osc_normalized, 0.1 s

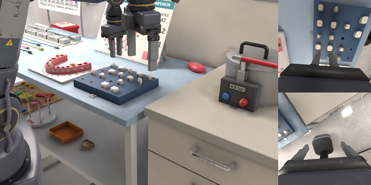R 443 -139 253, 0 1 -100, -12 -99 -1, 110. L 608 309 114, 0 0 -100, -95 -31 0, 27. Base. Camera 35 -781 511, 48 77 -42, 85 -53 -1

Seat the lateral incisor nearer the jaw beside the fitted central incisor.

[0.000, 0.000, 0.000, 0.000, 0.000, 0.000, -1.00, 0.078, -0.068, -0.064, -0.003, 0.004, -0.004, 0.51, 0.000, 0.000, 0.000]
